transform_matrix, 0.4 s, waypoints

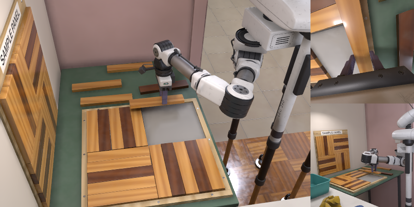R 587 -23 69, 1 8 -100, -11 -99 -9, 44. Base. Camera 904 984 977, -20 -72 -67, -96 27 0
matrix: 0.994 -0.111 0.009 0.587 -0.111 -0.990 0.085 -0.023 0.000 -0.085 -0.996 0.069; gripper: 0.044
base: 0.000 0.000 0.000

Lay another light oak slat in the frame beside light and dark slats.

matrix: 0.994 -0.110 0.013 0.566 -0.111 -0.985 0.133 0.121 -0.002 -0.134 -0.991 0.071; gripper: 0.035
